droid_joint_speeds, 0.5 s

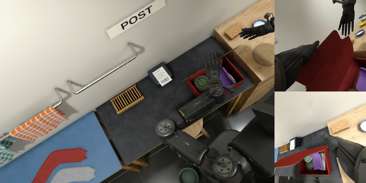R joints 85 98 -104 100 133 -47 43, 419 -398 273, 6 93 -37, 67 -31 -68, 25, tips 47 87 62, 23 121 81, 4 129 85, -15 122 82, -34 104 70. L joints 66 14 -95 115 -3 -63 76, 438 -163 266, 42 -34 -84, -60 59 -54, 24, tips 46 -87 62, 23 -118 84, 4 -129 85, -15 -122 82, -33 -103 72. Torso joints 819. Base. Camera 138 340 1502, 38 -10 -92, -67 -72 -19

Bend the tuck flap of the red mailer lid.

[0.03, -0.02, 0.07, -0.04, -0.01, -0.13, 0.01, 0.69, 0.000, 0.000, 0.000, 0.000, 0.000, 0.000, 0.000, 0.000, 0.000, 0.000, 0.000, 0.000, 0.000, 0.000, 0.000, 0.04, 0.00, -0.01, 0.01, 0.02, -0.01, 0.02, 0.70, 0.000, 0.000, 0.000, -0.001, 0.000, 0.000, 0.000, 0.000, 0.000, 0.000, 0.000, 0.000, 0.000, 0.000, 0.000, 0.002, 0.000, 0.000, 0.000]
